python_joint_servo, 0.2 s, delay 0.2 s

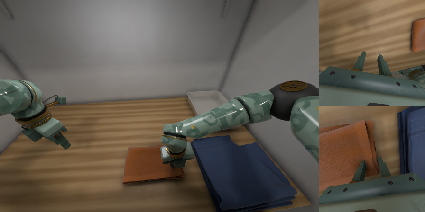R joints 103 17 -118 112 -124 87 -114, 394 -78 811, 2 -15 -99, 10 -98 15, 35. L joints 96 76 -84 121 126 -111 57, 414 353 939, 0 -1 -100, -41 -91 1, 35. Torso joints 267. Base. Head 0 40. Camera 181 0 1311, 76 0 -65, 0 -100 0
right.servo_j([1.802, 0.289, -2.053, 1.962, -2.162, 1.515, -1.986])
right.gripper.move(0.035)
left.servo_j([1.671, 1.328, -1.469, 2.116, 2.199, -1.939, 1.000])
left.gripper.move(0.035)
torso.move(0.267)
base.move(0.000, 0.000, 0.000)
head.move(-0.001, 0.701)

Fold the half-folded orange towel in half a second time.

right.servo_j([1.823, 0.313, -2.036, 1.988, -2.144, 1.514, -1.995])
right.gripper.move(0.041)
head.move(-0.003, 0.701)
